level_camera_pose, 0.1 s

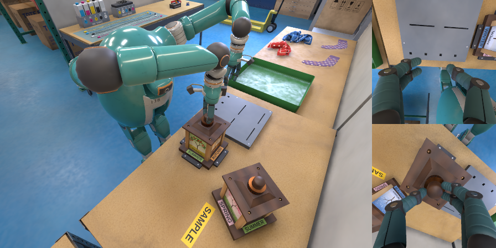R 88 461 473, 0 100 0, 3 0 100, 27, tips 0 -22 145, 12 22 147, -12 21 146. L 214 471 731, -1 100 -1, -61 -1 -79, 49, tips 0 34 145, 12 -33 146, -12 -33 147. Base. Camera 647, 1 73 68, 100 -1 0
R522615368500600500503500600027t500500500i500500500m500500500 L553618433499600499439499421049t500500500i500500500m500500500 B500500500

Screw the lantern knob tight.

R522615368500600500503500600044t500488500i500512500m500513500 L553618433499600499439499421050t500499500
